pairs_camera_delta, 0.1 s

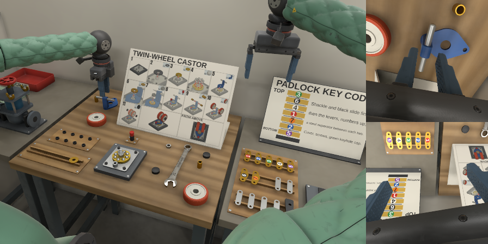R 247 -135 843, -6 83 56, -100 -9 3, 110. L -324 -125 1203, -6 83 55, 26 -52 81, 28. Base. Camera 665, 6 -83 -56

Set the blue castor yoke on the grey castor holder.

R: position x=+0 y=+0 z=+1 | L: position x=-1 y=+11 z=+7 rotation rx=+0.0 ry=+0.1 rz=+0.2 | base forward=+0 left=+0 turn_left=+0.0
